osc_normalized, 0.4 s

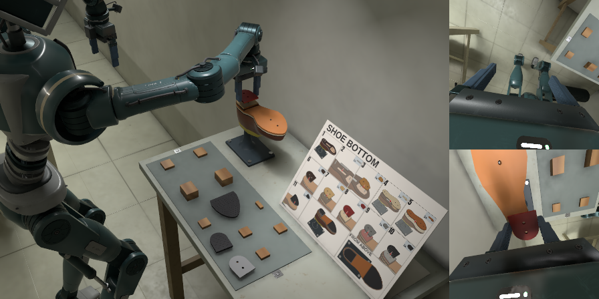R 593 -259 235, 0 1 -100, -98 21 0, 54. L 328 130 316, 0 0 -100, 0 -100 0, 110. Base. Camera -353 -1172 1077, 53 57 -63, 73 -68 0

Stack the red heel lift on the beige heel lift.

[0.114, 0.115, -0.071, 0.005, 0.001, -0.008, 0.17, 0.000, 0.000, 0.000, 0.000, 0.000, 0.000, -1.00, 0.000, 0.000, 0.000]
